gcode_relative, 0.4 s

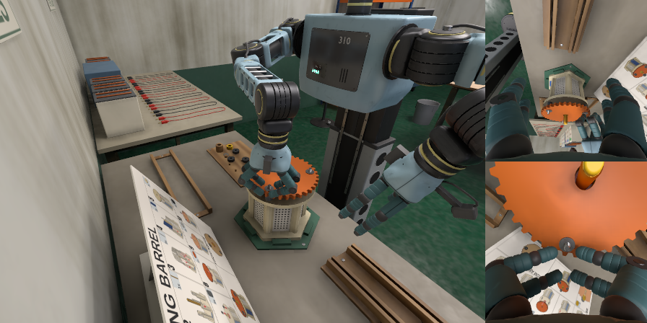R 439 160 169, 3 -2 -100, -71 70 -3, 20, tips 19 -17 109, 19 19 109, -19 13 108, -19 -13 108. L 319 330 215, 7 -42 -91, 98 17 0, 112, tips 19 66 131, 19 -66 131, -19 -66 131, -19 66 131. Base. Camera 704 511 538, -42 -73 -54, -86 50 -1

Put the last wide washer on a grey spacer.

T1 G91 G1 X-14.8 Y-55.6 Z35.4 A0.2 B0.4 C7.9 S22.3
T1 M100 (index) 0.0 -1.1 0.0
T1 M100 (middle) 0.0 0.6 1.1
